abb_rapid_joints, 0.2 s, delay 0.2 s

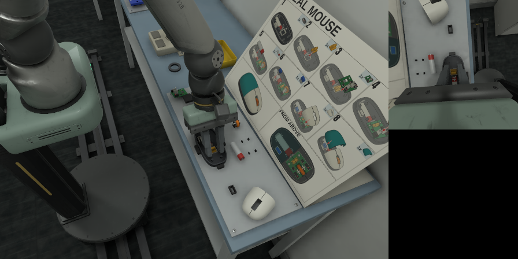R joints 52 28 20 127 -67 30 -64, 365 -310 23, 0 -38 -93, -100 2 0, 20. Torso joints 487. Camera 188 -604 558, 23 55 -80, 92 -38 1
MoveAbsJ [51.9,27.9,19.7,127.2,-67.0,29.8,-63.8], vmax, fine, tool0;
g_MoveTo 20.3;
Set_torso [487.2];

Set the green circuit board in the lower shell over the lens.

MoveAbsJ [52.4,24.9,21.9,127.8,-60.9,32.2,-65.5], vmax, fine, tool0;
